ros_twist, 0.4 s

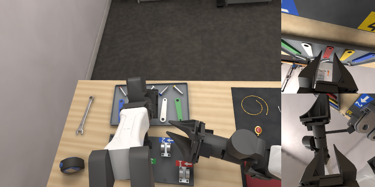R 294 225 133, 31 95 4, -71 26 -66, 33. L 402 307 17, 57 -6 -82, 12 99 0, 36. Camera 82 224 720, 49 14 -86, 0 -99 -16

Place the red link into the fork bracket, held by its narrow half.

right_twist: {linear: {x: 0.000, y: 0.000, z: 0.000}, angular: {x: 0.00, y: 0.00, z: 0.00}}
right_gripper: {position: 0.033}
left_twist: {linear: {x: 0.001, y: -0.002, z: 0.000}, angular: {x: -0.01, y: -0.01, z: 0.00}}
left_gripper: {position: 0.015}
